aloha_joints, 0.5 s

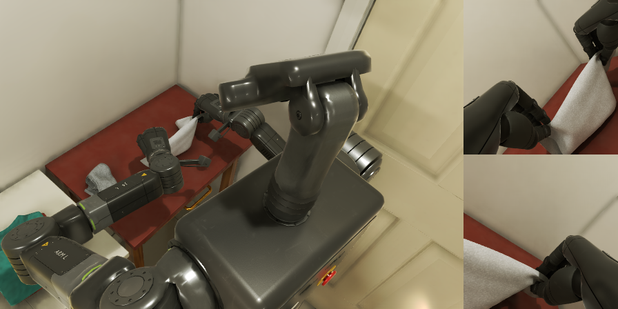R joints 3 25 -3 113 14 -45 12, 514 -279 862, 49 3 -87, 87 5 49, 0, tips 14 37 125, 21 47 125, 4 47 125, -13 47 121, -27 49 109. L joints 58 14 -92 103 -9 -69 83, 472 -102 871, 46 -19 -87, -80 33 -49, 0, tips 15 -39 125, 21 -52 126, 4 -49 127, -13 -47 122, -28 -49 110. Torso joints 309. Base. Camera -116 290 1699, 41 -51 -76, -66 -74 14
[1.021, 0.252, -1.601, 1.802, -0.160, -1.198, 1.444, 0.00, 0.015, -0.039, 0.125, 0.021, -0.052, 0.126, 0.004, -0.049, 0.127, -0.013, -0.047, 0.122, -0.028, -0.049, 0.110, 0.047, 0.432, -0.051, 1.973, 0.250, -0.787, 0.218, 0.00, 0.014, 0.037, 0.125, 0.021, 0.047, 0.125, 0.004, 0.047, 0.125, -0.013, 0.047, 0.121, -0.027, 0.049, 0.109, 0.309, 0.000, 0.000, 0.000]

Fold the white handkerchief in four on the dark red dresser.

[0.880, 0.210, -1.697, 1.825, -0.334, -1.295, 1.517, 0.00, 0.017, -0.060, 0.117, 0.020, -0.040, 0.121, 0.005, -0.042, 0.123, -0.013, -0.047, 0.122, -0.028, -0.049, 0.110, -0.197, 0.446, 0.009, 2.035, 0.244, -0.636, 0.216, 0.00, 0.016, 0.058, 0.117, 0.020, 0.040, 0.121, 0.005, 0.042, 0.123, -0.013, 0.047, 0.121, -0.027, 0.049, 0.109, 0.308, 0.000, 0.000, 0.000]
